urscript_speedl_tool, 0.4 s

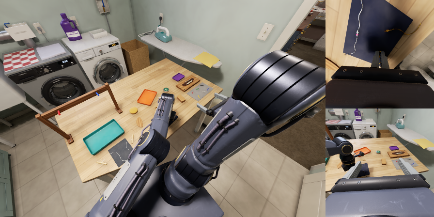R 236 452 424, -45 31 84, 85 -13 50, 110. L 21 699 441, -2 100 -5, 93 0 -37, 4. Camera 716, 0 77 63, 100 0 0

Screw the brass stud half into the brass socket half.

speedl(in_tool([-0.069, -0.069, 0.112, 0.41, -0.23, -0.19]), a=5) # right
rq_move(97) # right
speedl(in_tool([-0.002, -0.005, -0.104, -0.33, 0.13, 0.30]), a=5) # left
rq_move(255) # left
